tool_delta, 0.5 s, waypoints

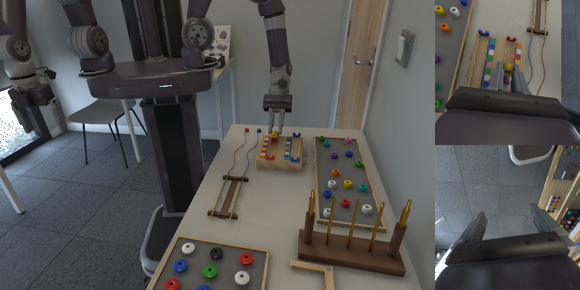R -534 316 740, 0 100 0, 100 0 -3, 94. L 162 430 839, -19 74 -65, -96 -1 28, 21. Base. Camera 519, -4 49 87, 100 8 0

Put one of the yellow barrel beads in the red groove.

R500500500 L480506520501505499497 B500500500
